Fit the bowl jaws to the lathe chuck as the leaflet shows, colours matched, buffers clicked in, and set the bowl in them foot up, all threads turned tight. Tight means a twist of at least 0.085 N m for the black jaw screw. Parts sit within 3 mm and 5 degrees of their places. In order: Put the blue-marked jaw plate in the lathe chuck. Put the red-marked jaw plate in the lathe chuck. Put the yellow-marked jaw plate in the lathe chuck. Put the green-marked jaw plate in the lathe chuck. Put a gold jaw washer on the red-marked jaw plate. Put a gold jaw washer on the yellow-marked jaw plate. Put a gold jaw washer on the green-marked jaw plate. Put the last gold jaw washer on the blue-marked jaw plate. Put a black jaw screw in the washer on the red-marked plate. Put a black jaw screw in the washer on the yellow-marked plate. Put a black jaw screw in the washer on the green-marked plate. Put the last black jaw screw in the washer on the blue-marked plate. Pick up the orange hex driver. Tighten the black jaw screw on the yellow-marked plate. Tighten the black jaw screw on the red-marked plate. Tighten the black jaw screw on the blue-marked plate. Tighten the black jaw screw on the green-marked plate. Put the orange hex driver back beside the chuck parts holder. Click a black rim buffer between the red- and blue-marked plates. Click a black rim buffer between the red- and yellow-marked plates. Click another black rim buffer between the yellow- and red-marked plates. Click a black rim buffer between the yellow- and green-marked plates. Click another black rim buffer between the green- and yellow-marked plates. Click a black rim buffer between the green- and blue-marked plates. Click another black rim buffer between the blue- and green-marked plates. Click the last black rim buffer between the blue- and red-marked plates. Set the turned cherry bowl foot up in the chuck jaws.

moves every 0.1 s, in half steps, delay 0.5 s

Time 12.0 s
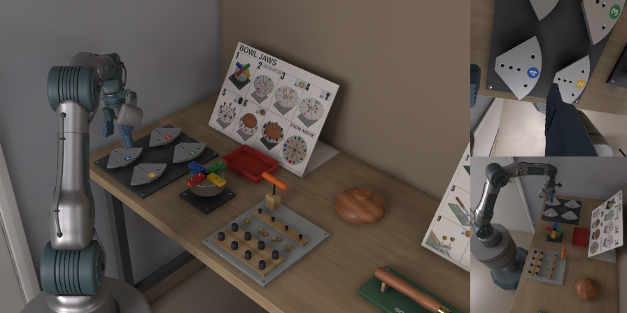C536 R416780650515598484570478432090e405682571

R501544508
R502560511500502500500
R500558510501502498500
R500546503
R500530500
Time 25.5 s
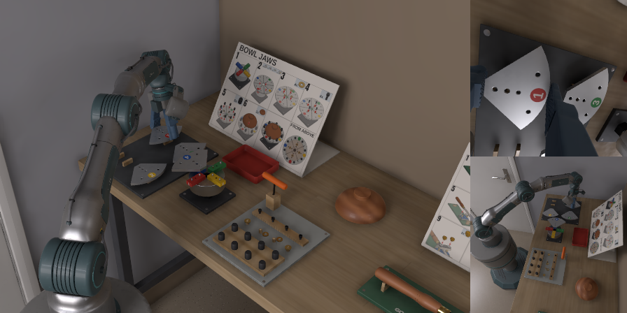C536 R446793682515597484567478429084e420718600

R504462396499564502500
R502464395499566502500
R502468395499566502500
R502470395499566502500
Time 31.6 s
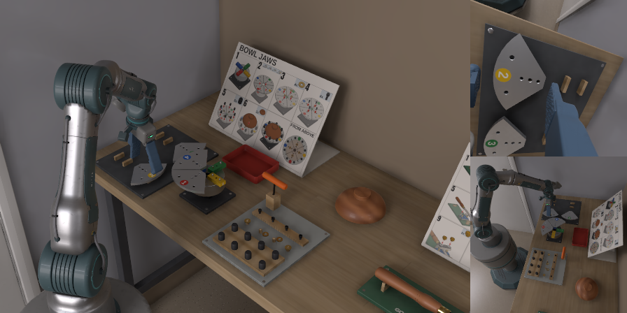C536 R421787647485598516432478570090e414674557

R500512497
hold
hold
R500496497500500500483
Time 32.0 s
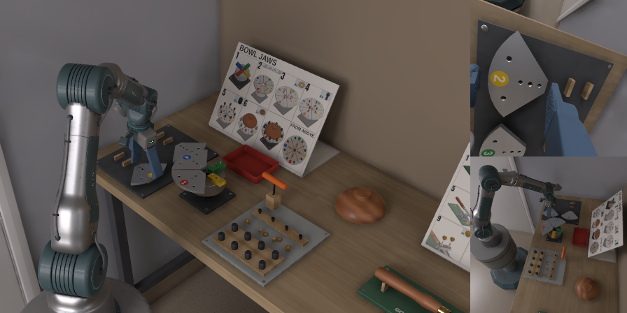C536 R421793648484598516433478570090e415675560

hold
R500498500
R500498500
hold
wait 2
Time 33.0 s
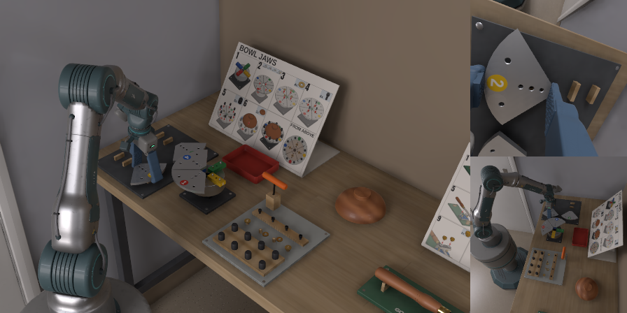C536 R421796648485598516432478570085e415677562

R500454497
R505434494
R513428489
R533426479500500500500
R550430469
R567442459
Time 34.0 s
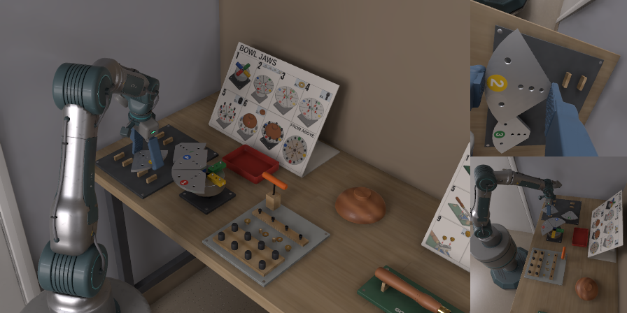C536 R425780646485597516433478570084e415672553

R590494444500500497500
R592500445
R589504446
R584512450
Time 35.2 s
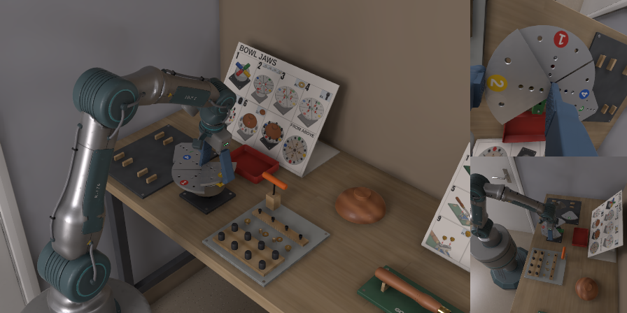C536 R477773616484597517433476570084e431670540

hold
hold
R496498499
hold
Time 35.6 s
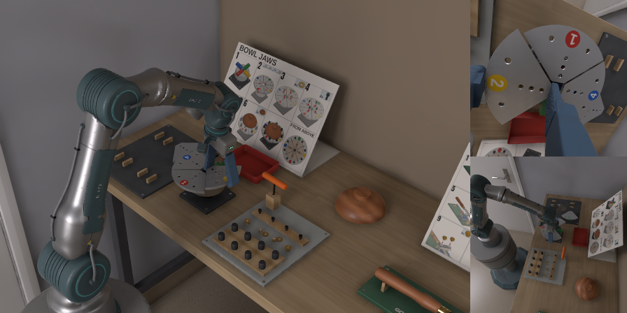C536 R478774615484597517433477570084e431670540

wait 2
R500504503498500499500
R502512507
R502514504
R500510500
R498508496
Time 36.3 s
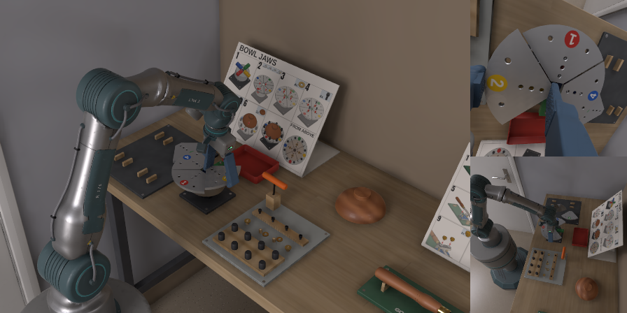C536 R478774615484597517433477570084e431670540

R497508498
R500506497
hold
hold
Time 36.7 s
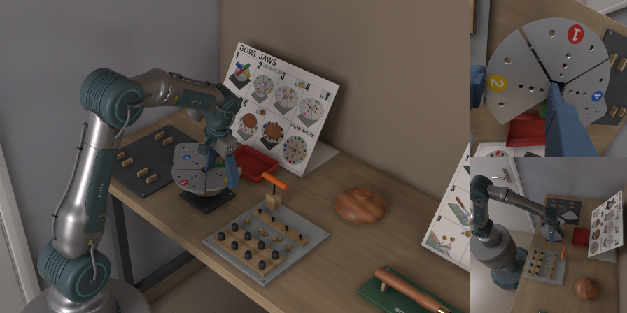C536 R479777617484597516433478570084e433671542

R500498497501500498510
hold
hold
hold
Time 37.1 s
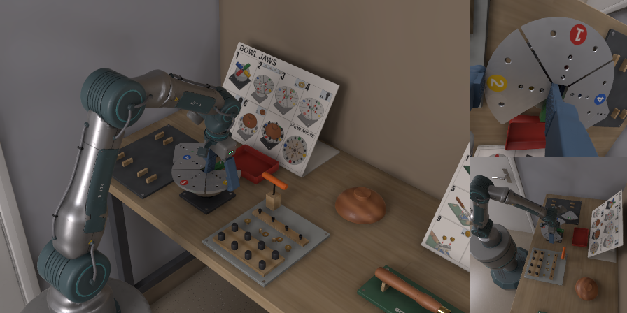C536 R478779616485597516433478570084e433671542

hold
hold
R500480497
R498464499
R492456511
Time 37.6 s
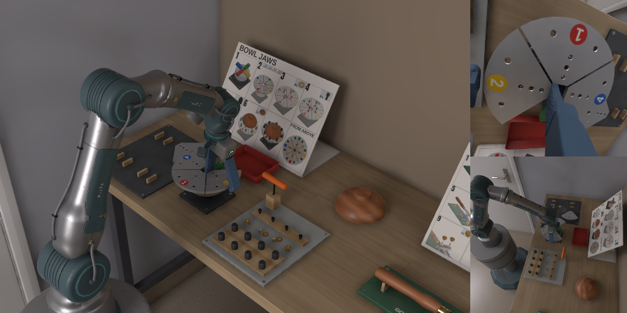C536 R478779617485597516432478570090e433671542

R483462527
R472470552
R460476572500500503500
R454484587
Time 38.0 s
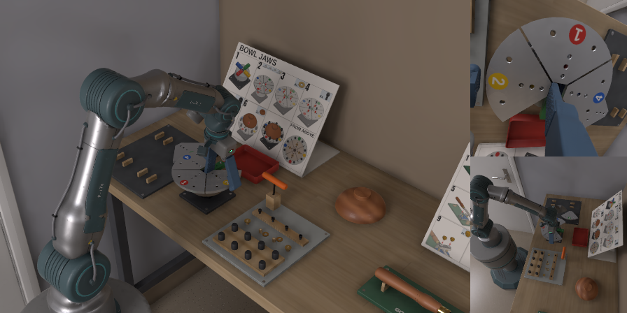C536 R479777617485597517432478570090e433671542

R451492591
R450500592
R450504592
R450512592503500502500
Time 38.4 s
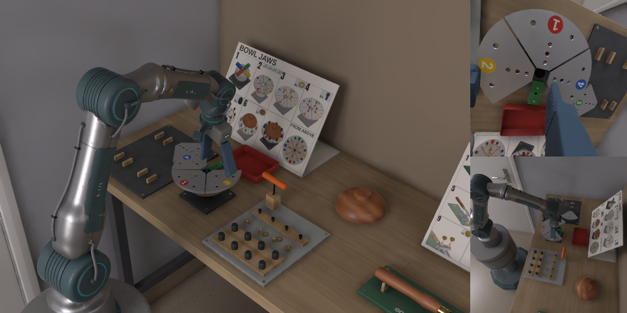C536 R474769627485598516433478570090e431671545

R453518592
R454528590
R455536586504502501500
R461546571
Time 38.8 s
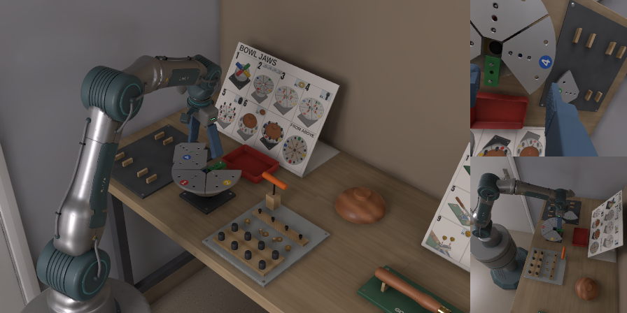C536 R465769644484598516433478571090e430675553

R471552553
R482550531
R492538514
R496520502
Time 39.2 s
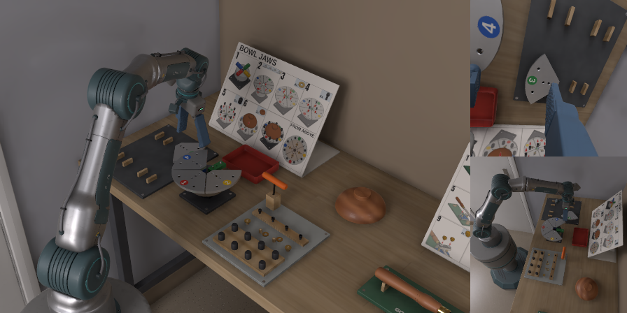C536 R454775666484597516433477571090e430686571

R498504499
hold
hold
hold
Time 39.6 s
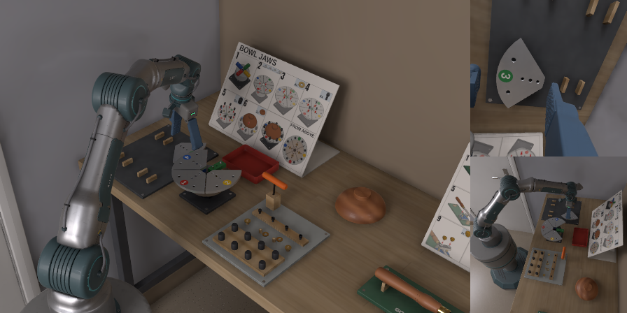C536 R450785674484597517434476571090e429691577

R500520500
R500540503
R500542503500502500500
R500526500
R500510497
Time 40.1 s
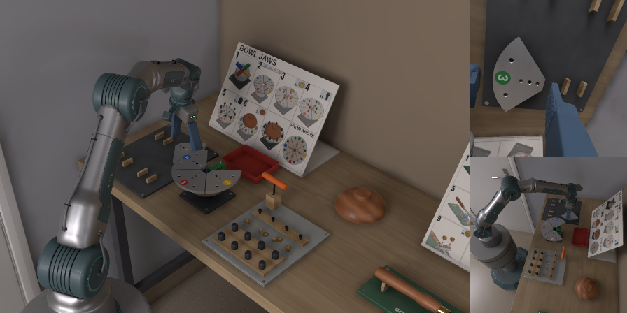C536 R450787674483597518434476571090e429692578

hold
hold
R497498498500500500483
hold
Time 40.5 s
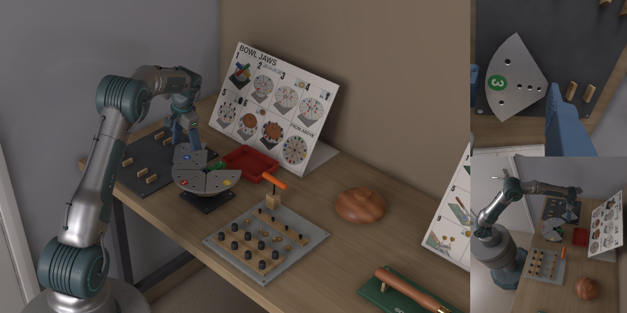C536 R450794675483597518434476571090e430694580

hold
hold
hold
hold
R498486499
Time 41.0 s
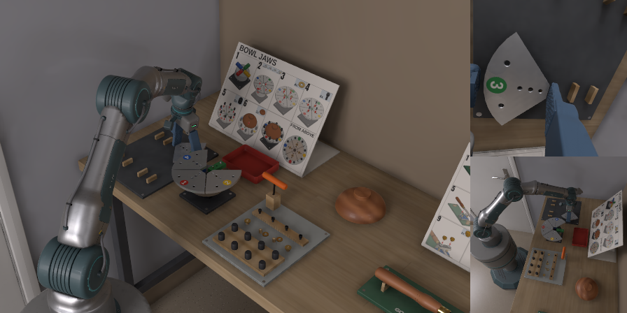C536 R450795675483597518434476571084e430695581

R500472497
R501450491500496500500
R505432486500490500500
R512424469500476500500
R523426452500462500500
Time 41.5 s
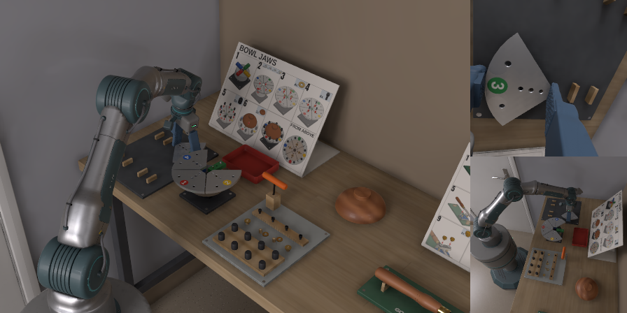C536 R450795675483597518434476571084e430695581

R531436434500448500500
R537446423498438499500
R541460413498430499500
R543470410498428499500
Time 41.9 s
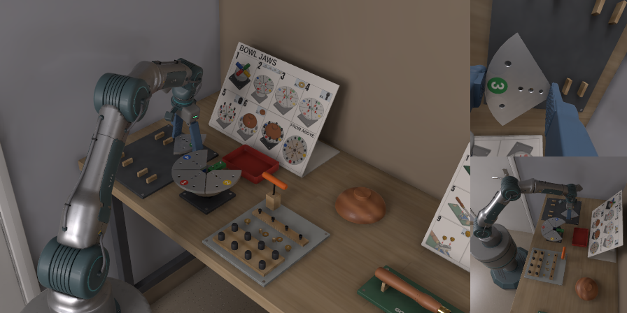C536 R451783672482597517428475565084e430691576

R543480407498426499500
R543488407496424499500
R545496407496424499500
R544502409498424499500
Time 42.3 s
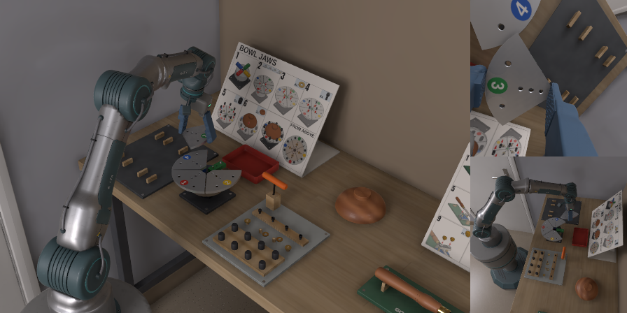C536 R459771657477597509407475528084e434685568

R541508413498430499500
R537512423497438498500
R526516444497454498500
R515518466498472499500
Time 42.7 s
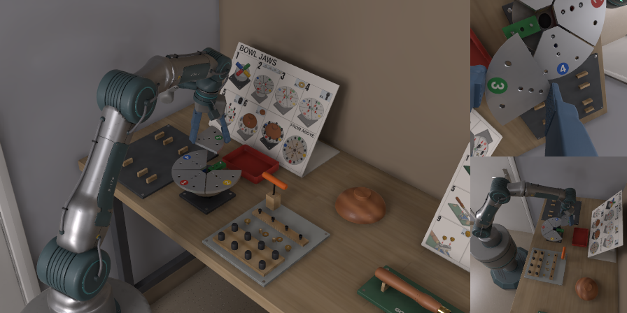C536 R469769638475597495406475475084e437682562

R506512482498486499500
hold
hold
hold
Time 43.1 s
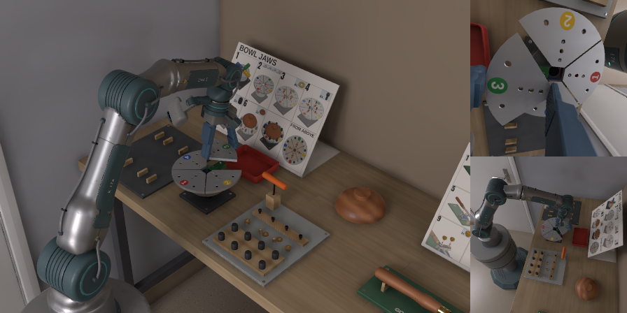C536 R477772623480597485426475437084e438680558

R498502499503502500500
R500508497
R500510497
R500508497
R498508499
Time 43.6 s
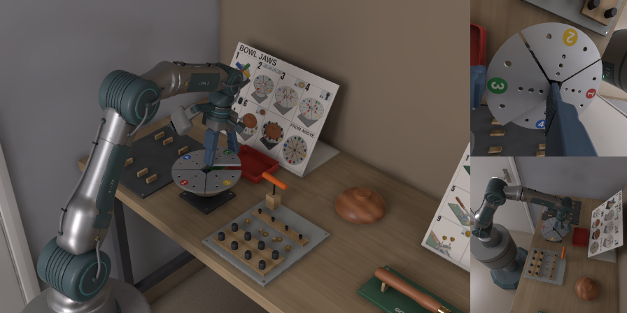C536 R478773621481597483430474433084e438680558

R498506499501500498500
R498502499
hold
hold
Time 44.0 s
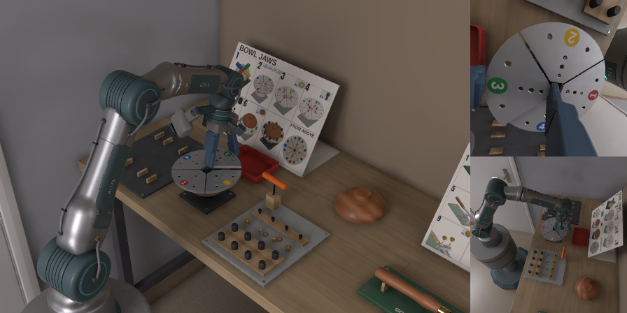C536 R478776621481597484430475434084e439680558

R497500498500500500510
hold
hold
hold
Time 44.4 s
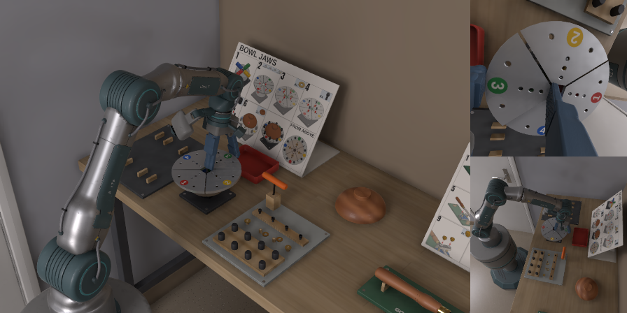C536 R478777621481597484430475433084e439680558

hold
hold
R498488499
R498478496500500500460
R505472486501500498460
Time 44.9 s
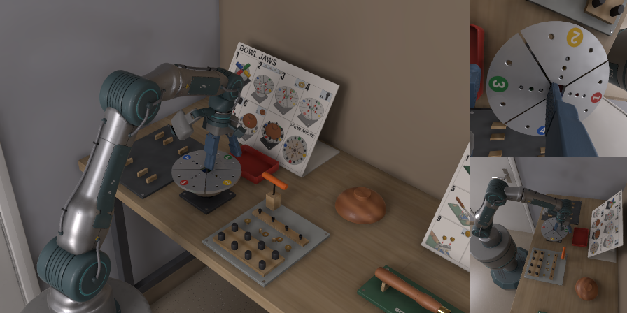C536 R478777621481597484430475433090e439681558

R513474472502500497460
R526478454504500495460
R535484439505500494463
R544490426505498494500
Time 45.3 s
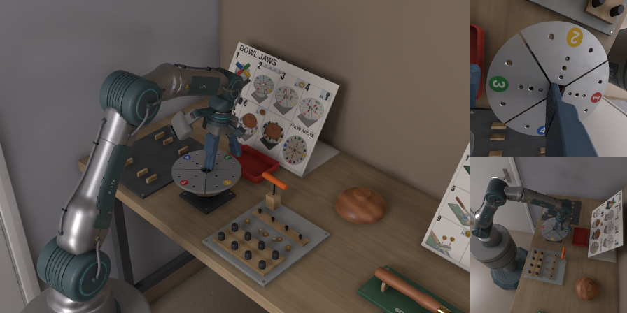C536 R478776621481597484430475433090e438680558

R546496420506498492500
R550500418506498492500
R550502418506498492500
R547506423504500491500
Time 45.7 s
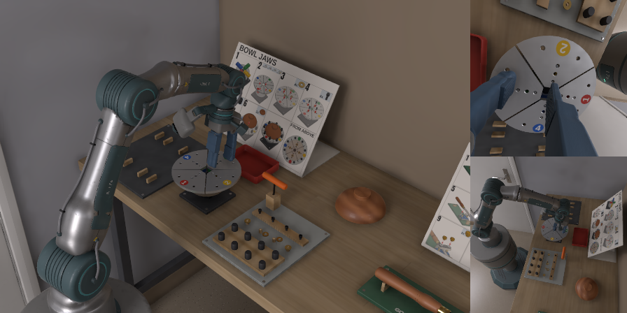C536 R481772615483597485429477433050e438677553

R541510431503500492500
R529512447502498494500
R520516463502500494500
R510532480
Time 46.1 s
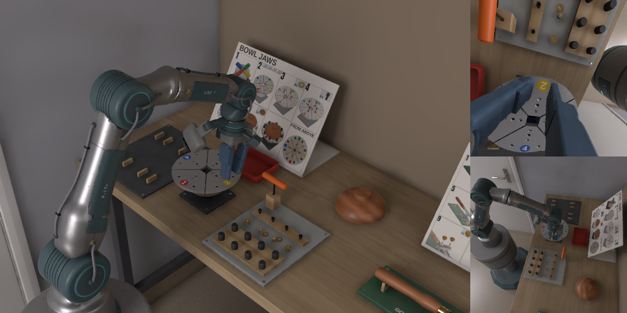C536 R493771597488599491429485431024e437672540

R503548492
R498560499
R498560499500498500500
R497554498
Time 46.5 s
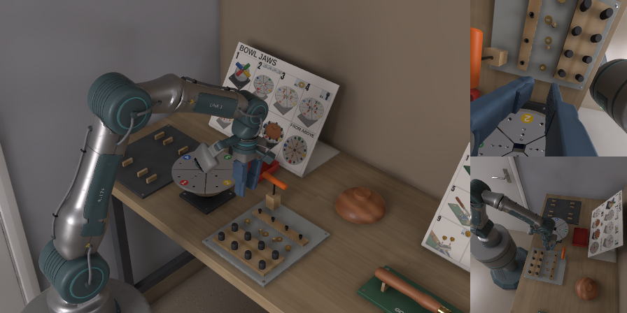C536 R501774584493600494429490430024e437670535

R498544499
R498524499
hold
hold
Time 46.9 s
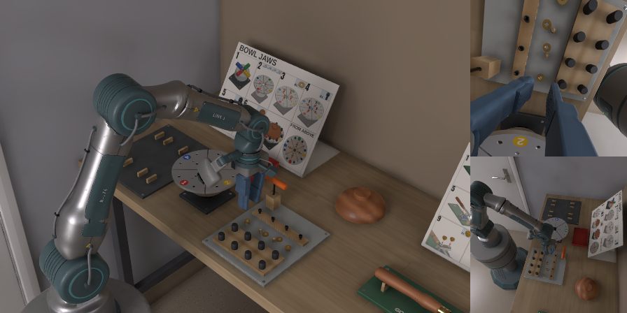C536 R502784583494600494428491431024e440672537

hold
R497506500
R499516502500502500500
R499524502
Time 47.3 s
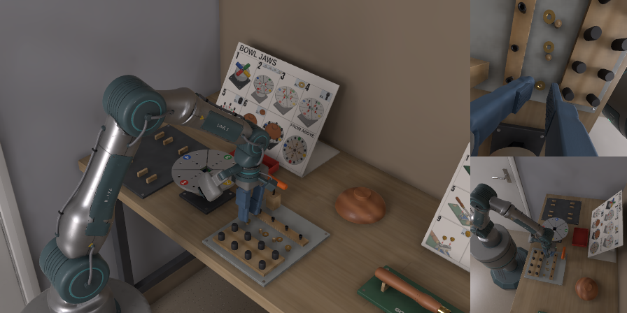C536 R502793583494600494429491430024e444674540

R500526500
R498522499
R498514499
R498506499
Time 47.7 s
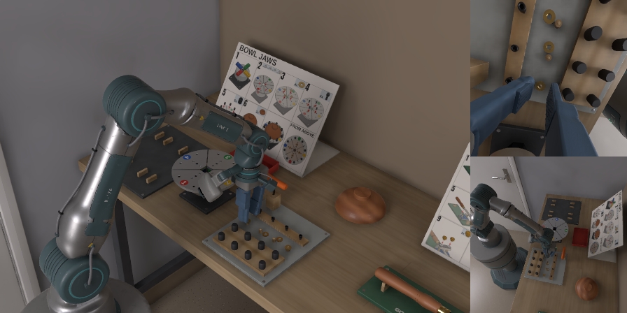C536 R502794583494600494429491430024e445675540

hold
hold
R498504499500500500490
hold
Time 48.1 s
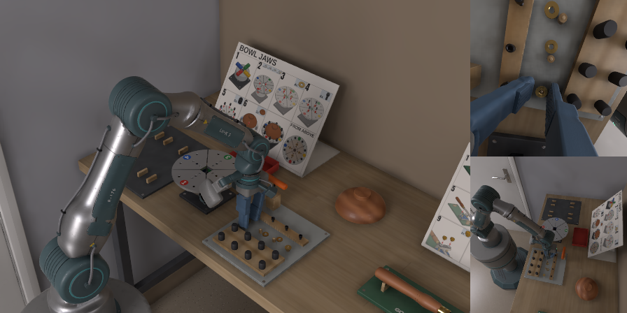C536 R502800583493600494428491431024e447676542

hold
hold
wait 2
R498504499500500500496
hold
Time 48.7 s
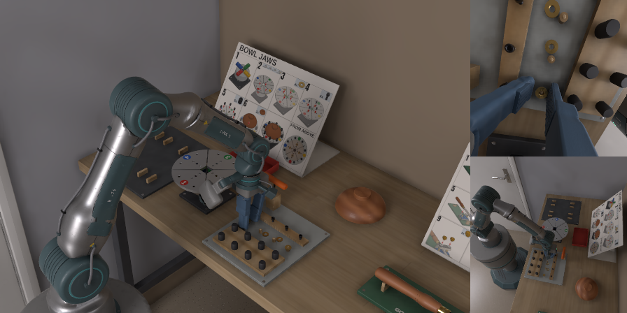C536 R502800583493600494428491431023e447677542

hold
R498482499
R498458499
R492432501
R484418505
R470416518
R456420530500500500500
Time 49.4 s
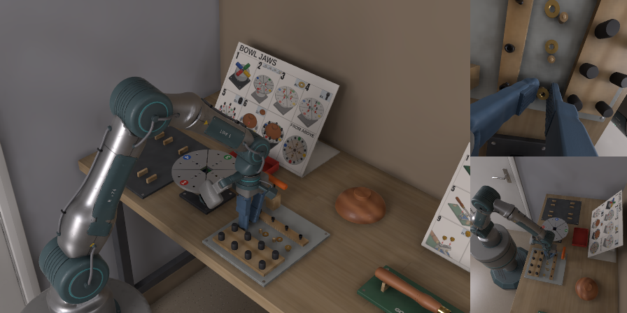C536 R502800583493600494429491431017e447676542

R437432543
R421446551
R413464558
R411480561
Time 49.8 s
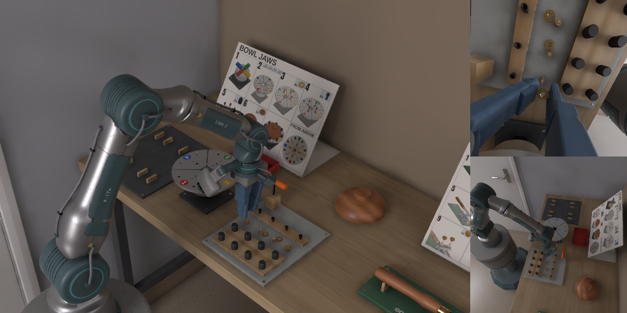C536 R501786585494600494428491431017e439672537

R412494560
R418504554
R439512540
R460514525
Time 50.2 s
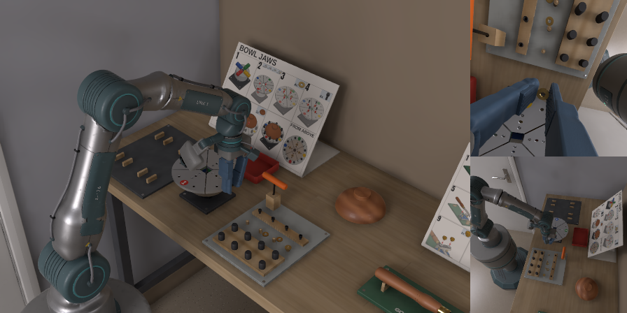C536 R487773594495600493428491431017e429668536

R480510510
hold
R498498499
hold
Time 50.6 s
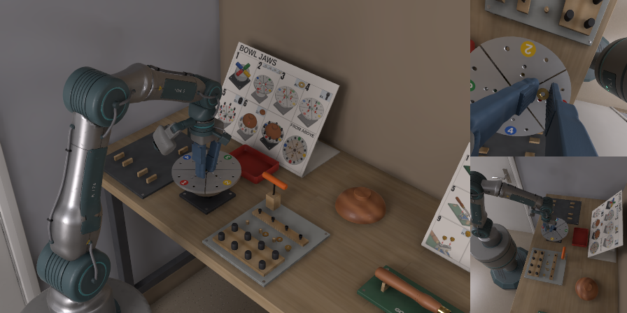C536 R471772605495600493428491431017e425668539

R498500499
R500506500
R501512498
R504516498
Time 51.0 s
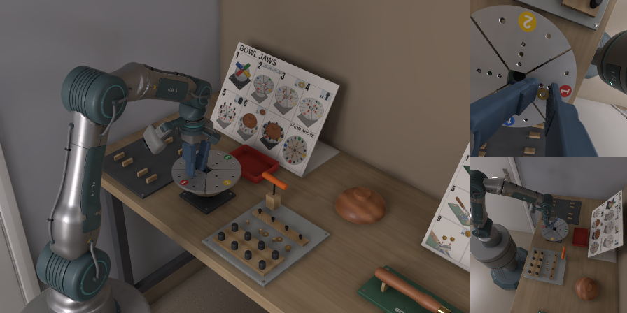C536 R466774609494600493428491431017e424668540

R502514497500500500510
R501508498500500500503
hold
hold
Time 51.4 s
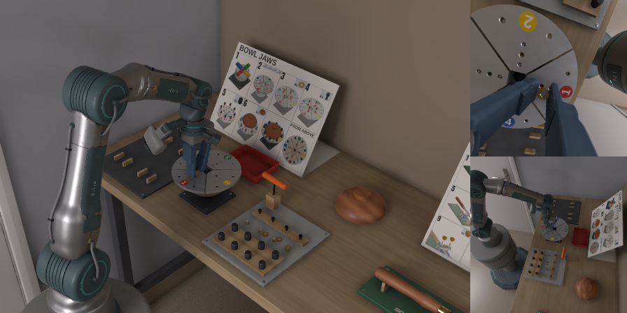C536 R466775609494600494428491431017e424668541

hold
hold
hold
hold
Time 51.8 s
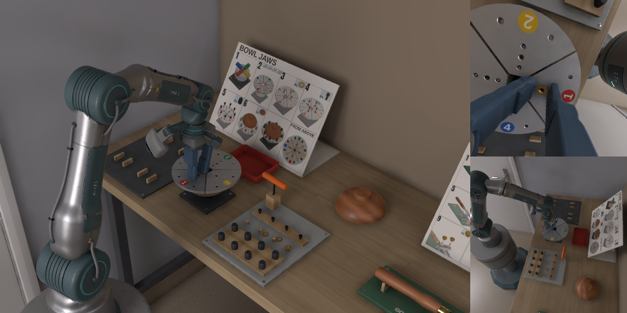C536 R467777609493600493429491431025e425669542

R498490499
R500478497501500498504
R508470489
R522472476
R542486459
R560498445
R573506434
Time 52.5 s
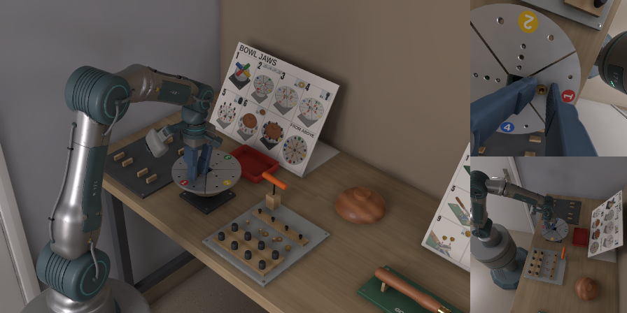C536 R467776609493600493429491431020e425669541

R578510430
R577516428
R577520428
R576524429
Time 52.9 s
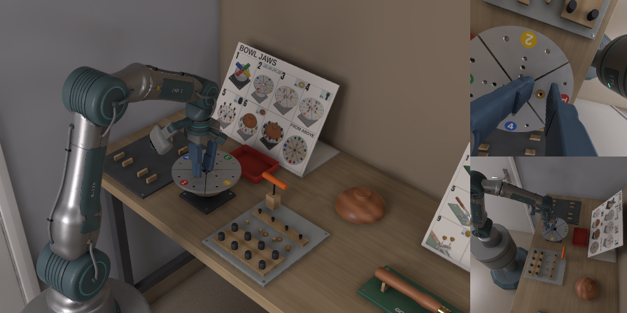C536 R474772603494600494429491431024e426668537

R576526429
R576526429
R576528429
R577530432
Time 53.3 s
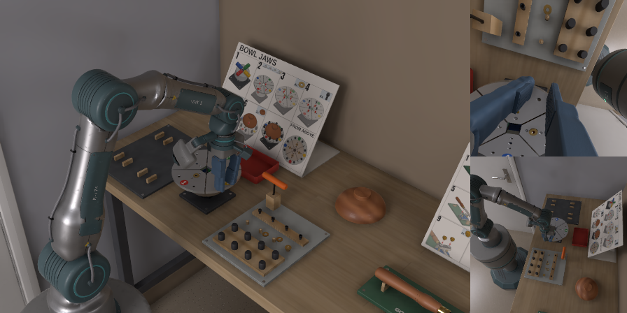C536 R491775589493600495429491431024e433669534

R575532434
R571534436
R562534442
R543530457
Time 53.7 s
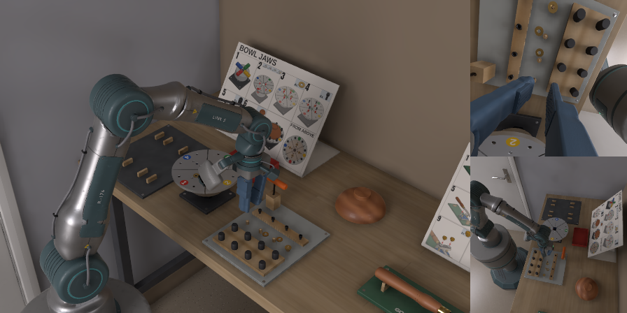C536 R505781576493600495429491431024e440671533

R527524473
R511514488
R502504497498500499500
hold
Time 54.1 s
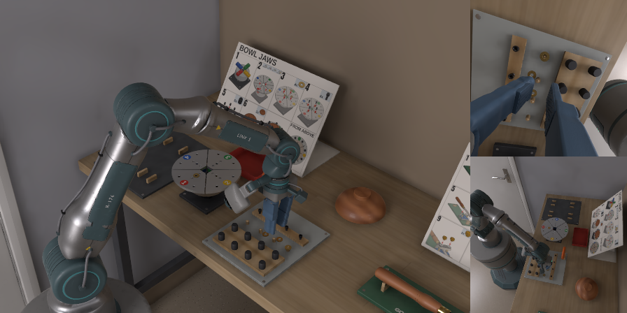C536 R523789561493600495429491431024e454677531

hold
R500506500
R502514501
R502522501
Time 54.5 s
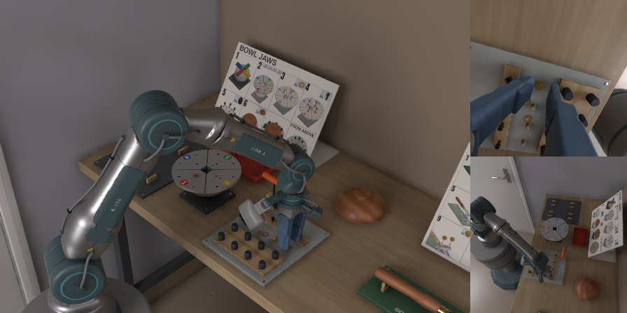C536 R528793556493600495429491431024e457679530

R500524500
R498520499
R498512499
R497504498
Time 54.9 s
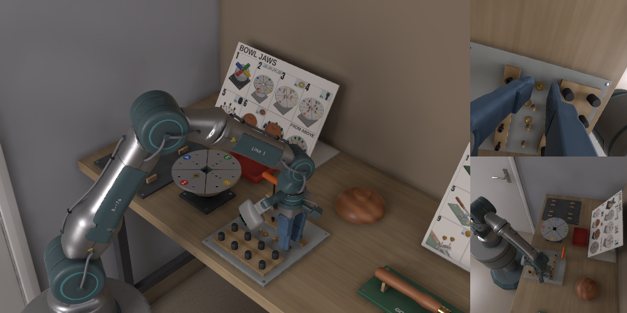C536 R529795556493600494429491431024e458679531

R497500498
hold
R497500498500500500490
hold
